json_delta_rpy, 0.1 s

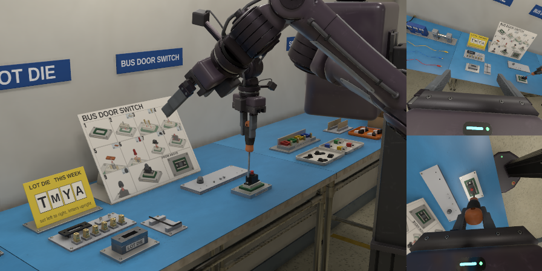R 367 -131 1107, 0 0 -100, -88 48 0, 31. L 255 463 1328, 73 -23 -64, -16 -97 16, 110. Base. Camera -199 1287 1510, 44 -86 -26, -89 -46 0

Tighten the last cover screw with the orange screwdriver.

{"right": {"position": {"x": -0.9, "y": 0.0, "z": 0.0}, "rotation": {"roll": 0.0, "pitch": 0.1, "yaw": 12.6}, "grip": 0.20}}
